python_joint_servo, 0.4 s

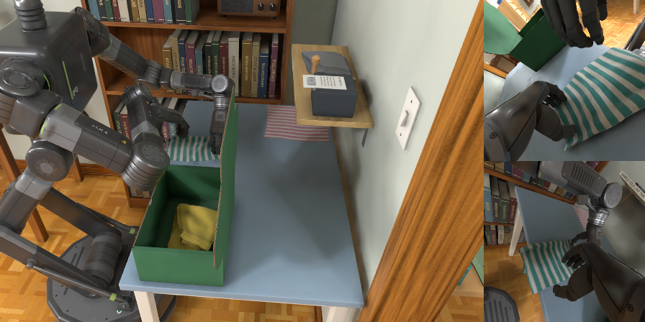R joints 60 8 -93 117 24 -83 68, 289 123 851, 0 0 -100, 77 64 0, 50, tips 15 15 125, 21 79 125, 4 79 125, -12 80 122, -28 82 109. L joints 33 31 -32 82 76 -84 -72, 445 172 776, 1 -1 -100, 9 100 -1, 54, tips 15 -12 124, 21 -82 125, 4 -82 125, -13 -82 122, -27 -84 110. Torso joints 310. Base. Camera 526 -984 1623, 1 78 -62, 100 0 1
right.servo_j([1.048, 0.138, -1.629, 2.047, 0.427, -1.454, 1.193])
right.gripper.move(0.050)
right.move_thumb(0.015, 0.015, 0.125)
right.move_index(0.021, 0.079, 0.125)
right.move_middle(0.004, 0.079, 0.125)
right.move_ring(-0.012, 0.080, 0.122)
right.move_little(-0.028, 0.082, 0.109)
left.servo_j([0.580, 0.534, -0.565, 1.430, 1.325, -1.462, -1.263])
left.gripper.move(0.054)
left.move_thumb(0.015, -0.012, 0.124)
left.move_index(0.021, -0.082, 0.125)
left.move_middle(0.004, -0.082, 0.125)
left.move_ring(-0.013, -0.082, 0.122)
left.move_little(-0.027, -0.084, 0.110)
torso.move(0.310)
base.move(0.000, 0.000, 0.000)

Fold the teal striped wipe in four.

right.servo_j([1.031, 0.127, -1.618, 2.029, 0.392, -1.530, 1.284])
right.gripper.move(0.049)
right.move_little(-0.028, 0.081, 0.109)
left.servo_j([0.638, 0.493, -0.578, 1.327, 1.319, -1.467, -1.303])
left.move_thumb(0.014, -0.012, 0.124)
left.move_index(0.021, -0.081, 0.125)
left.move_middle(0.003, -0.082, 0.125)
left.move_little(-0.028, -0.083, 0.110)
